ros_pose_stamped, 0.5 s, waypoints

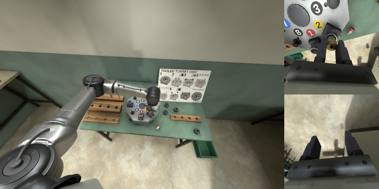R 322 -411 401, 0 0 -100, 62 -79 0, 61. L 497 198 167, 0 0 -100, 9 -100 0, 24. Base. Head 40 54. Camera 216 47 767, 46 38 -80, 64 -77 0
right_pose: {position: {x: 0.3224, y: -0.4109, z: 0.4007}, orientation: {x: -0.945, y: -0.326, z: 0.000, w: 0.000}}
right_gripper: {position: 0.0605}
left_pose: {position: {x: 0.4966, y: 0.1984, z: 0.1670}, orientation: {x: -0.999, y: -0.043, z: 0.001, w: 0.001}}
left_gripper: {position: 0.0244}
base: {forward: 0.0000, left: 0.0000, turn_left: 0.000}
head: {pan: 0.696, tilt: 0.934}

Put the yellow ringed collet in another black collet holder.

left_pose: {position: {x: 0.4957, y: 0.1986, z: 0.1438}, orientation: {x: -0.999, y: -0.043, z: 0.000, w: 0.001}}
left_gripper: {position: 0.0012}
base: {forward: 0.0000, left: 0.0000, turn_left: 0.001}
head: {pan: 0.680, tilt: 0.937}
